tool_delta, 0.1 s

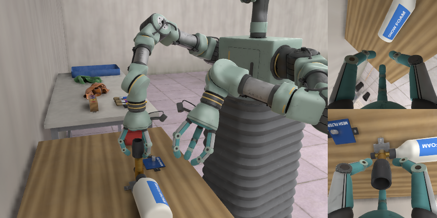R -93 439 896, 0 100 0, -33 0 -94, 54, tips 0 -35 146, 30 17 146, -31 18 146. L 58 359 697, -42 86 -28, 14 36 92, 36, tips 0 26 147, 22 -13 147, -22 -13 147. Base. Camera 1433, 0 31 95, 100 1 0

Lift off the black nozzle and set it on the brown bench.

R498500500500501501501t500500500i500500500m500500500 L501500500500500500501t500500500i500500500m500500500 B500500500
